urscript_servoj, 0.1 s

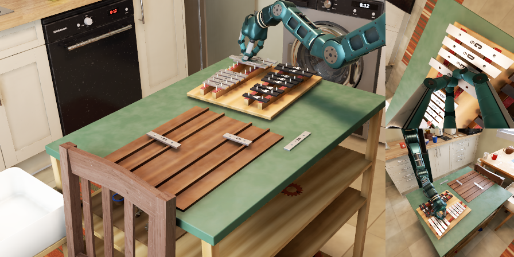R joints -11 46 65 20 -52 157, 734 173 86, 35 17 -92, -80 -47 -38, 11, tips 0 10 142, 13 8 152, -14 8 152. Torso joints 623. Base. Camera -891 1003 802, 82 -31 -48, -38 -92 -5
servoj([-0.1938, 0.8108, 1.1401, 0.3491, -0.9110, 2.7412])
rq_move(235)
set_thumb([0.000, 0.010, 0.142])
set_index([0.013, 0.008, 0.152])
set_middle([-0.014, 0.008, 0.152])
set_torso([0.623])
set_base([0.000, 0.000, 0.0000])

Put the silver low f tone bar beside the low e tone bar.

servoj([-0.1923, 0.8151, 1.1244, 0.3506, -0.9089, 2.7378])
rq_move(255)
set_index([-0.011, -0.006, 0.135])
set_middle([0.011, -0.006, 0.135])
set_base([0.000, 0.000, 0.0001])
